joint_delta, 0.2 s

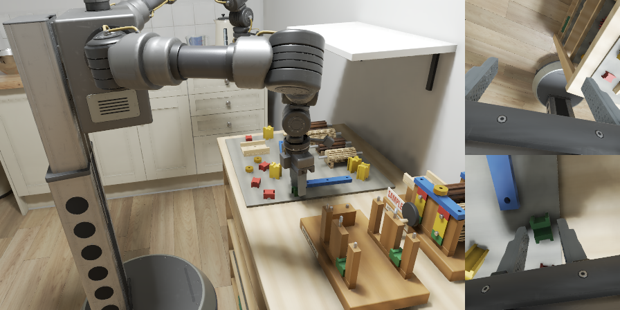R joints 94 41 -121 107 -61 -9 -23, 493 -306 34, 7 0 -100, -4 -100 0, 39. L joints 119 34 -125 97 -70 21 149, 552 310 220, 0 0 -100, 0 -100 0, 110. Torso joints 737. Base. Camera 85 -1048 575, 25 85 -46, 95 -31 -5

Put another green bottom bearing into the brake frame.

R503485494466492552486500 L496501500502503495502500 T505 B500500500
